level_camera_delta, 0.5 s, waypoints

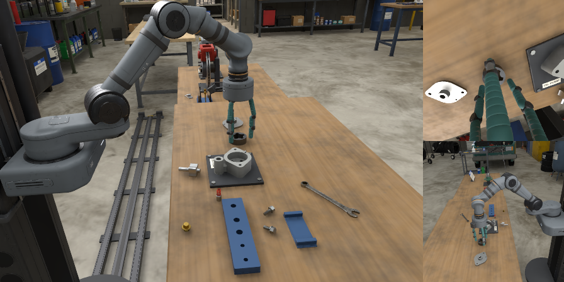R 79 496 1007, 1 100 0, 42 0 -91, 74. Base. Camera 525, -1 46 89, 100 3 0

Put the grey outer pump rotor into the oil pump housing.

R500500500501500500480 B500501500
